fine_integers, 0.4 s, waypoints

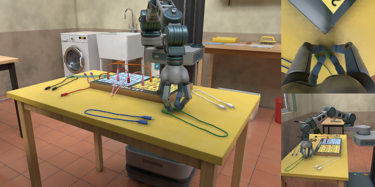R 645 262 21, 0 0 -100, 15 99 0, 32, tips 0 -25 157, 25 0 157, 0 25 157, -25 0 157. Base. Camera 1471 548 349, -85 -44 -31, -46 89 -1
64477,26178,2105,2330,31326,36,3181,0,-2534,15743,2546,0,15718,0,2546,15703,-2479,0,15742,0,0,0

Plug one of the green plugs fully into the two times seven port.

64452,26179,1852,2331,31321,50,1976,0,-1719,15758,1914,0,15721,0,2085,15704,-1699,0,15756,-2,0,3
